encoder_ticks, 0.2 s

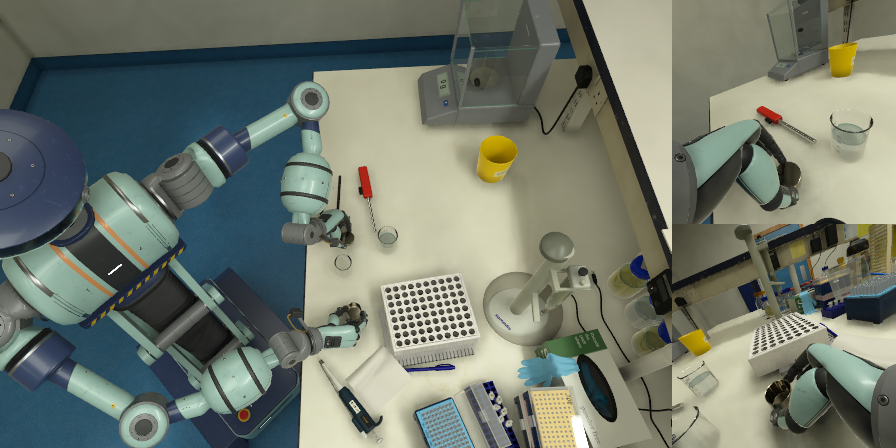R joints 59 -7 -87 71 -135 26 -99, 459 339 921, -34 72 -60, 90 43 0, 18, tips 15 24 124, 17 70 125, 6 44 66, -10 41 58. L joints 113 89 -143 140 -135 107 1, 295 479 926, 29 16 -94, 48 -87 -1, 22, tips 15 -21 124, 15 -72 125, 6 -44 66, -10 -41 58. Torso joints 449. Camera 760 98 2094, -39 29 -88, 70 71 -7
2725,1968,1057,2857,515,2343,917,18,15,24,124,17,70,125,6,44,66,-10,41,58,3330,3061,415,3641,516,3261,2064,22,15,-21,124,15,-72,125,6,-44,66,-10,-41,58,449

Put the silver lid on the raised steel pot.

2738,1973,1068,2880,512,2365,933,3,18,50,116,19,43,116,6,44,64,-10,42,57,3367,3092,463,3650,566,3307,1994,7,16,-35,121,17,-58,122,6,-44,63,-10,-41,57,449
